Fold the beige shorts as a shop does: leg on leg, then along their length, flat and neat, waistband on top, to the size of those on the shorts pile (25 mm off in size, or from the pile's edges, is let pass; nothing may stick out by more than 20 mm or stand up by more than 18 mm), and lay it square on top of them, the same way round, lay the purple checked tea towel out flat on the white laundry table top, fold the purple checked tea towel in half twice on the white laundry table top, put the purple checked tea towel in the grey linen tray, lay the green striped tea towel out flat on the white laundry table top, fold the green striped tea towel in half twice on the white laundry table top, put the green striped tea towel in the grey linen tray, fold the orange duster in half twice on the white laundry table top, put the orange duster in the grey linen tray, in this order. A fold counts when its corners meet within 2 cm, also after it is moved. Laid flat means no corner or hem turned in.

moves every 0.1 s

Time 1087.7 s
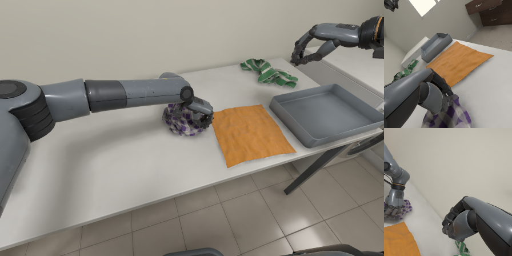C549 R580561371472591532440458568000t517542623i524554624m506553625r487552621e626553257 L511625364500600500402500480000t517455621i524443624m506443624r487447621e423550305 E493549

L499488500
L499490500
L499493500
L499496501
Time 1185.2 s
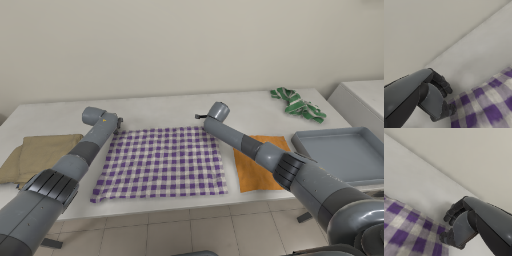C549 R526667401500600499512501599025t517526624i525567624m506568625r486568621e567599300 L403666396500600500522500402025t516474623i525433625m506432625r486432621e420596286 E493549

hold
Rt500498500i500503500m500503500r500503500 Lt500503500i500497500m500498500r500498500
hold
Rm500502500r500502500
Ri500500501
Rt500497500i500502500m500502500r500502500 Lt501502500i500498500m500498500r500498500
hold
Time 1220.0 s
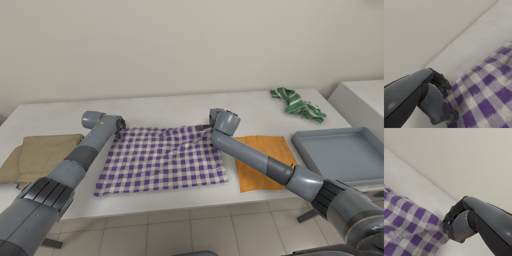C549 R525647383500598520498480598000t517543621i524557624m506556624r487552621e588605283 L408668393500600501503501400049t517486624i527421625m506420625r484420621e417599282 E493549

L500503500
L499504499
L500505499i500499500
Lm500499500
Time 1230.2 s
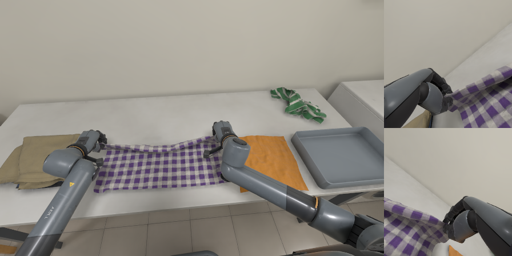C549 R527643364498592539494461592000t517543621i524557624m506556624r487552621e598608263 L407644355497593537507538408000t516457621i524442624m506443624r487447621e406615226 E493549

R501501482503500501500 L500501485503501500500
R501501486 L499500488502500500500
R501501491501500500500 L500500492502500500500
R500501495 L501500497501500500500
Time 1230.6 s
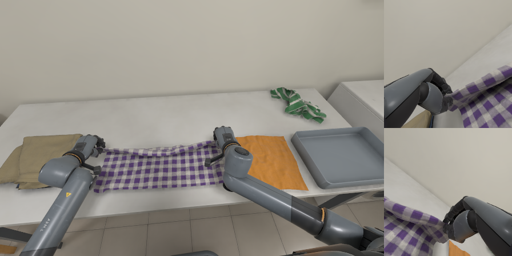C549 R527644358497591542494458590000t517543621i524557624m506556624r487552621e599609257 L407644350497591541506541409000t516457621i524442624m506443624r487447621e407615219 E493549

R500501499
hold
L500501500
hold
hold
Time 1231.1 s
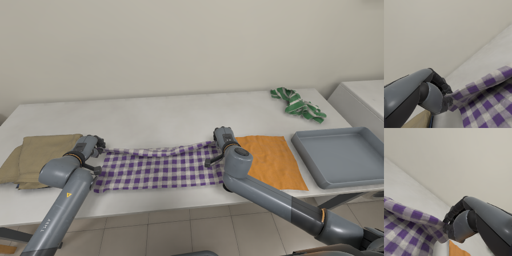C549 R527644358497591542494458590000t517543621i524557624m506556624r487552621e599609257 L407644350497591541506541409000t516457621i524442624m506443624r487447621e408615219 E493549

hold
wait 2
R500502497 L500502496
R501505493 L500504492499500500500
R502508489499500500500 L499506488
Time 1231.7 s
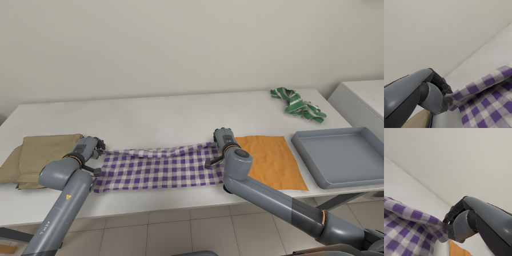C549 R527644357497591542494458590000t517543621i524557624m506556624r487552621e599609255 L407645349497591541506541409000t516457621i524442624m506443624r487447621e408615217 E493549

R502511487498500500500 L499509486499500500500
R502512487498500500500e504498493 L500511485498500500500
R502513488498500500500 L500511486
R502514489497500500500 L499511487498500500500
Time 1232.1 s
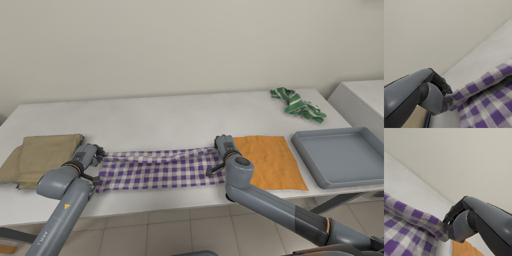C549 R528650351497592539494460592000t517543621i524557624m506556624r487552621e601608252 L407650342497592539506539408000t516457621i524442624m506443624r487447621e409614212 E493549

R502514489496500500500 L499512488497500500500
R502514489495500499500 L499513489495501499500
R502514490494500499500 L499514489494500499500
R501514491493500500500 L499514490493500500500
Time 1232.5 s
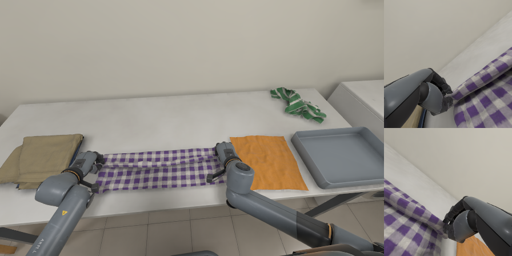C549 R529656346498594533494467594000t517543621i524557624m506556624r487552621e601609250 L406656337498595532506532406000t516457621i524442624m506443624r487447621e408613209 E493549

R501514491493500500500 L499514492493500500500
R501513493493500499500 L499512494493500499500
R501511495493500499500 L499511495493500499500
R500509496493500499500 L499509495493500500500
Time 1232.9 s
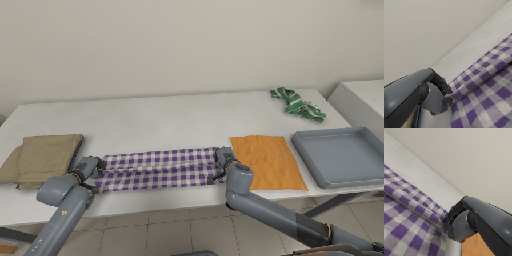C549 R529662342498597522493478597000t517543621i524557624m506556624r487552621e601609250 L406661333499598522506522403000t516457621i524443624m506443624r487447621e405611210 E493549

R500508497493500499500 L499508496493500500500
R500507498494500500500 L500507498494500499500e491496507
R501505499495500500500 L500505499495500500500
R500503500496500500500 L500503499496500500500
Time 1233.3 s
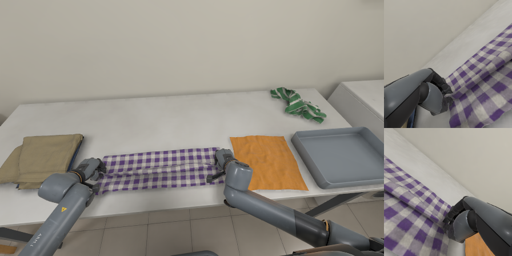C549 R530665341499599513493487599000t517543621i524557624m506556624r487552621e601608253 L406665332499599513506513401000t516457621i524443624m506443624r487447621e402610213 E493549

R500502500497500500500 L500502500497500500500
Re502498504
hold
hold
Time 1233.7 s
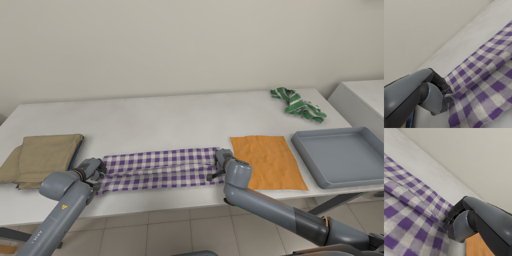C549 R530666341499599510493489599000t517543621i524557624m506556624r487552621e601608254 L406665332499599510506510401000t516457621i524443624m506443624r487447621e401610214 E493549

R500500500499500500500 L500500500499500499500t503482492i499513495m500507497
R500501500497500500500t502514494i499489496m500495498r500502500 L500501500497500499500t503485494i499512496m500506498
R499501500496500499500t500501500i500496499m500500499r500505500 L500501500495500500500t502490496i499509497m500504498r500499500
R499502500495500499500t500491502i500502500m500503500r499507500 L500501499494500500500t501501500i500502499m500499499r500495500
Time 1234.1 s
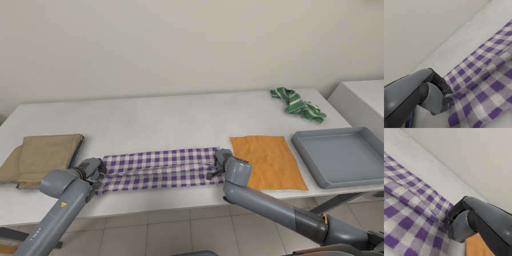C549 R530666341499600508493492599000t517543621i524557624m506556624r487552621e601608256 L406665332500600507506507400000t516458621i524443624m506443624r487447621e400609216 E493549

R499502500494500500500t500487502i501506500m500506500r499507500 L500501499494500499500t501510502i500496500m500495500r499493500
R500500500494501500500t500489502i500504500m500504501 L500500500495500499500i500497500m500497500r499493500
R500499499495501500500t500490501i501507501m500507501r499507500 L500500500495500499500t500514502i501491501m500492501r499492500
R500500498495500499500t500497500i500503500m500503500r500504500 L500499499495500500500t500506501i500496501m500497501r500496500
